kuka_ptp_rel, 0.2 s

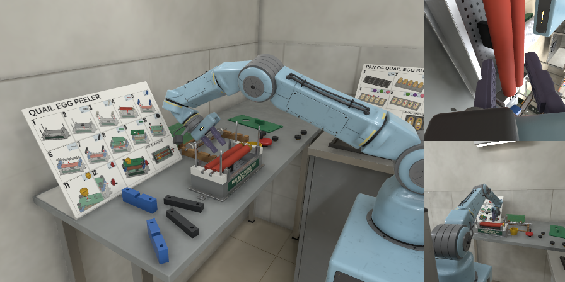R joints -9 63 -17 56 -47 145 23, 596 20 87, -75 -1 -66, -66 -4 75, 32. Torso joints 585. Base. Camera 109 755 474, 52 -77 -38, -83 -56 0

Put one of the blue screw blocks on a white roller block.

PTP_REL {A1 -1.23, A2 -3.69, A3 2.49, A4 -0.21, A5 1.13, A6 -2.75, A7 -3.60}
